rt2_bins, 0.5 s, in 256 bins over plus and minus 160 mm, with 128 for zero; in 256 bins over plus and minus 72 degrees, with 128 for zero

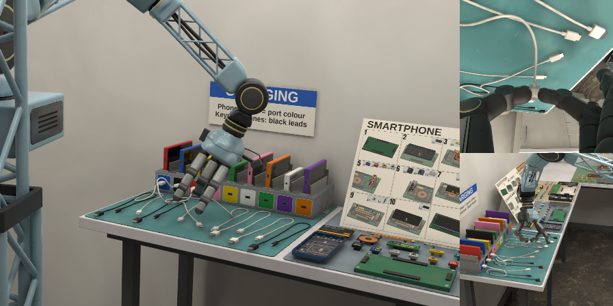R 603 -306 74, -2 42 -91, -100 8 6, 8, tips 0 -19 160, 30 99 174, 0 12 161, -30 98 175. Camera -938 -542 495, 97 10 -20, 12 -99 5

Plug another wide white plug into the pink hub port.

0 166 132 122 120 127 59 255 128 130 126 128 126 129 128 125 125 128 127 129
